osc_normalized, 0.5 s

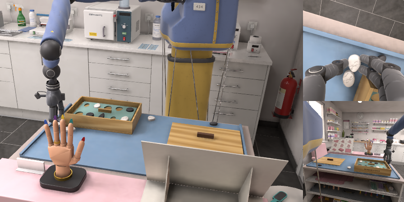R 589 -810 889, 0 0 -100, -100 5 0, 24, tips 0 -23 176, 15 24 178, -15 23 178. Base. Camera 1942 -504 1629, -90 10 -42, 9 99 5

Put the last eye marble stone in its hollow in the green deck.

[-0.041, 0.084, 0.435, -0.011, 0.000, -0.064, 0.87, 0.000, 0.000, 0.000, 0.000, 0.000, 0.000, 0.000, 0.000, 0.000, 0.000, 0.000, 0.000]
